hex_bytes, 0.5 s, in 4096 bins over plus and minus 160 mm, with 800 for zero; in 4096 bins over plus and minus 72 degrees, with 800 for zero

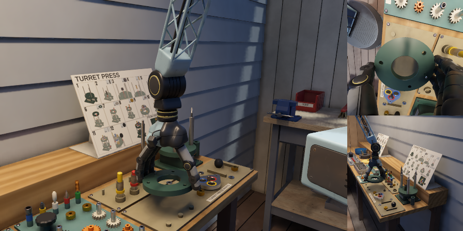R -9 392 827, 3 100 -4, -88 4 47, 152, tips 0 -89 177, 30 80 179, 0 86 179, -30 80 178. Camera 488, 0 24 97, 100 -2 0

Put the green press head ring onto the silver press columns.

5449193267DF820B921A1800800800800800800800800800800800800
